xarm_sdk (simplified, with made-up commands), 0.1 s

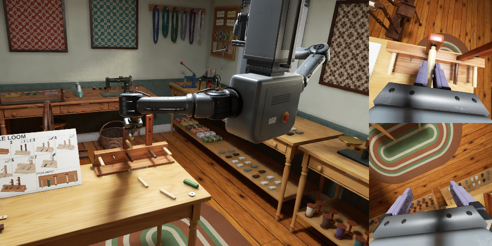R 383 -508 430, 14 5 -99, 91 -41 10, 94. L 645 302 225, 56 -12 -82, -20 -98 0, 17. Base. Camera -722 1050 836, 72 -61 -33, -63 -78 6
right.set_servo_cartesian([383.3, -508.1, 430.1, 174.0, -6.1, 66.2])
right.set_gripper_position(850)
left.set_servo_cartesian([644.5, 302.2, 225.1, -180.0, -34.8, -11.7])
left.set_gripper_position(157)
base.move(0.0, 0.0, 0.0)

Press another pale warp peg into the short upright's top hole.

right.set_servo_cartesian([383.2, -507.9, 430.0, 174.0, -6.1, 66.2])
left.set_servo_cartesian([651.3, 300.0, 226.1, -179.9, -34.8, -11.8])
left.set_gripper_position(3)
